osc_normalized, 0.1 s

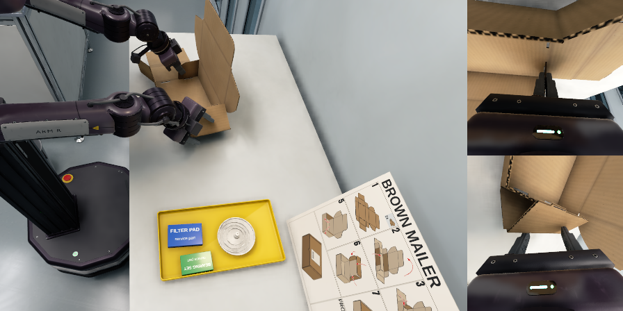R 439 -170 931, 60 15 -78, 67 45 60, 65. L 456 124 896, 51 2 -86, -4 100 0, 3. Base. Camera 242 -641 1589, 32 46 -83, 92 -35 16

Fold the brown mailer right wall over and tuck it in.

[-0.002, 0.066, 0.030, -0.073, 0.014, 0.059, -0.18, 0.000, 0.000, 0.000, 0.000, 0.000, 0.000, 1.00, 0.000, 0.000, 0.000]
